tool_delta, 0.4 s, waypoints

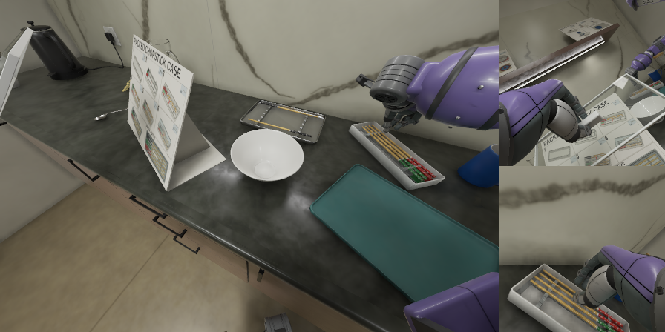R 431 299 422, 23 96 13, 92 -26 30, 13, tips 14 33 125, 24 61 125, 7 61 125, -10 40 66. L -379 73 272, 53 76 38, -62 65 -44, 7, tips 16 -33 125, 21 -55 125, 4 -55 125, -12 -53 121. Base. Head -14 49. Camera 555, 0 75 66, 100 0 0

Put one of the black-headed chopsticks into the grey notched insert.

R597446463513508450499t500500500i500499500m500500500r500500500 L500500500500500500493t499484495i499509497m499503499r500501499 B500500500 E500500
